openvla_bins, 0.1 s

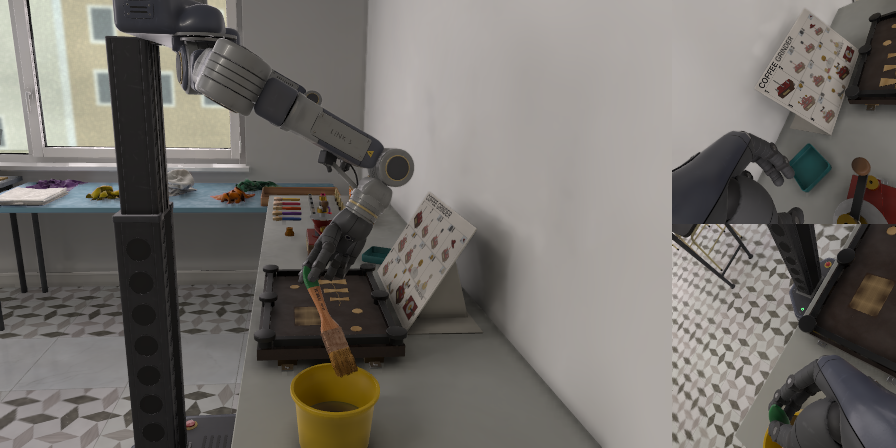R -41 90 848, -38 69 -61, -39 48 79, 4, tips 15 36 124, 25 55 125, 6 55 126, -10 43 56, -22 42 51. L -1 -181 1675, -2 96 26, -82 -17 54, 30, tips 15 -24 124, 24 -69 126, 6 -69 125, -10 -40 66, -21 -39 60. Base. Camera 555, 2 -96 -26

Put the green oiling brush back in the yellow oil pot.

128 139 129 127 127 128 0 128 128 128 128 128 128 128 128 128 128 128 128 128 128 128 128 128 128 128 128 128 81 128 128 128 128 128 128 128 128 128 128 128 128 128 128 128 128 128 128
